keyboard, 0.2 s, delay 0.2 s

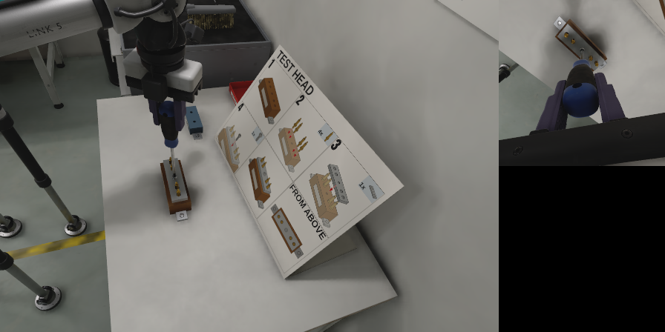R -97 394 417, 0 100 0, 97 0 -24, 31. Camera 617, 10 77 63, 99 -13 0

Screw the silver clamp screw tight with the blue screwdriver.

> a1 f1 s1 q25 x9
